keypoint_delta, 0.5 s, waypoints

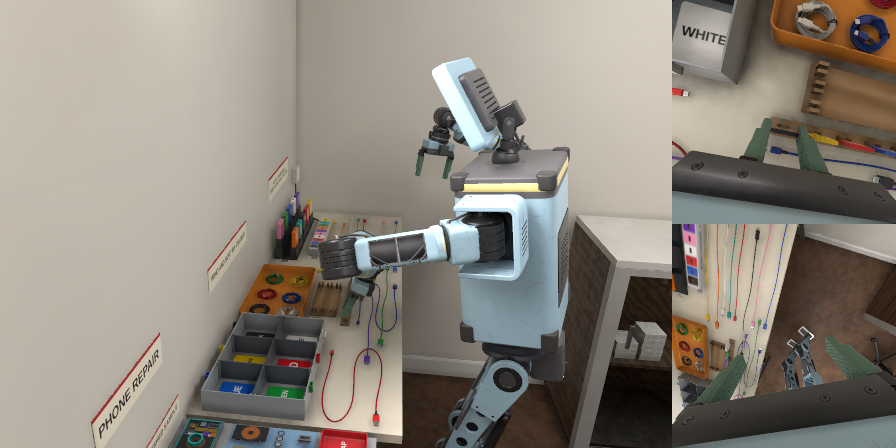R 367 532 1942, -15 98 -9, 91 17 39, 110. L 55 826 1454, -37 93 4, 11 0 99, 35. Base. Camera 872, 1 35 93, 100 -3 0

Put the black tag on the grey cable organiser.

L488425495499501490501501510 B500500500
